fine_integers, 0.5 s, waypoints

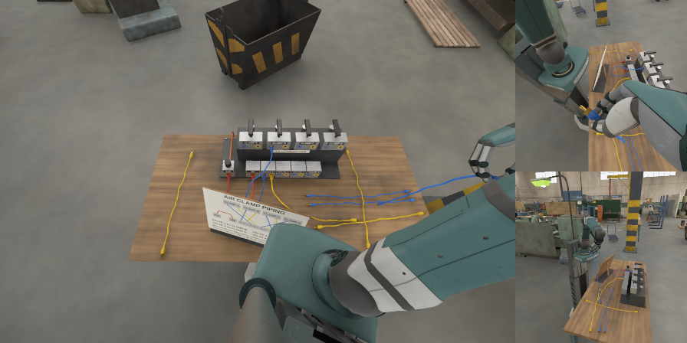R 375 -215 1425, -61 -34 -71, 0 90 -43, 8, tips 15 35 124, 22 60 125, 4 56 126. Base. Head 23 63. Camera -2 198 1811, 42 18 -89, 40 -92 0
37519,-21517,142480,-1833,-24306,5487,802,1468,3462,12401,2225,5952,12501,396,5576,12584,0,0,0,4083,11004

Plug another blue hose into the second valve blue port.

36995,-20337,142608,-3694,-23931,6220,0,1786,5704,11539,2069,4549,11970,420,4829,12171,3,0,-4,4079,11004
